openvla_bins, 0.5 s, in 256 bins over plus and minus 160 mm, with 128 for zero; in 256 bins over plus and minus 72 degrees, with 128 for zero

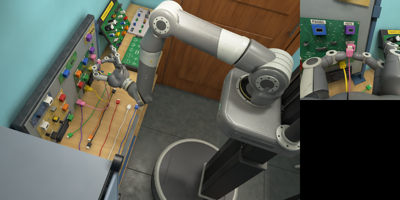R -249 -182 1200, -78 -59 24, 61 -61 50, 13, tips 0 -21 157, 30 98 175, 0 16 160, -30 94 176. Base. Camera 1946, 11 -55 -83

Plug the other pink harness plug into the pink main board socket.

123 126 128 129 126 128 0 128 128 128 128 128 128 128 128 128 128 128 128 128 128 128
